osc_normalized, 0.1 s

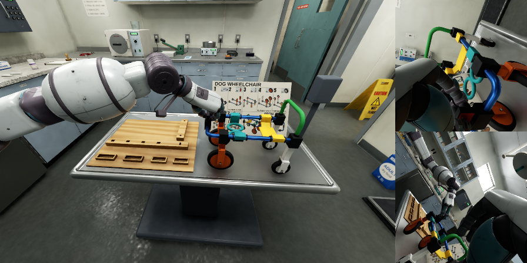R 522 -538 302, 58 47 -67, 3 81 59, 46, tips 21 25 154, 29 91 154, 6 91 154. L 768 -11 226, 62 -8 -78, 9 100 -3, 9, tips 21 -42 153, 34 -72 155, 9 -71 155. Base. Head 3 36. Camera 262 5 512, 81 4 -59, 5 -100 0

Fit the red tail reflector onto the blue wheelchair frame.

[0.000, 0.000, 0.000, 0.000, 0.000, 0.000, 0.23, 0.000, 0.000, 0.000, 0.000, 0.000, 0.000, 0.000, 0.000, 0.000, 0.000, 0.000, 0.000, 0.000, 0.000, 0.000, 0.79, 0.000, 0.000, 0.000, 0.000, 0.000, 0.000, 0.000, 0.000, 0.000, 0.000, 0.000, 0.000, 0.000, 0.000]
